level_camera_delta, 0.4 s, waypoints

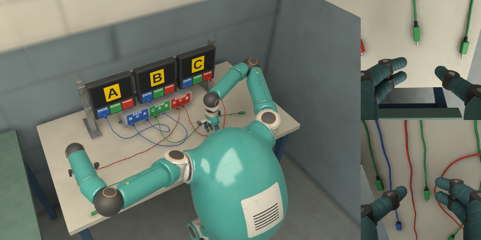R 148 1183 1106, 10 99 7, -50 -1 87, 40, tips 0 -29 145, 12 28 146, -12 28 146. L -445 1179 780, -9 100 -3, 40 1 -92, 40, tips 0 29 145, 12 -28 146, -12 -28 147. Base. Camera 2087, -1 70 71, 100 2 0

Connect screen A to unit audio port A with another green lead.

R499511491500504501501t500500500i500500500m500500500 L479519482500492500499t500500500i500500500m500500500 B500500500
